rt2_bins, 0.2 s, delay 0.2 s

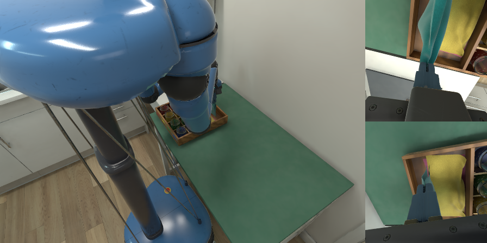R 453 127 179, 14 -1 -99, -99 5 -14, 2. L 465 327 180, 15 5 -99, -99 5 -14, 2. Base. Camera -114 -553 920, 33 62 -71, 84 -53 -7

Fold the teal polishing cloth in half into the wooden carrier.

0 128 128 125 128 128 128 255 128 128 124 134 127 128 251 128 128 128
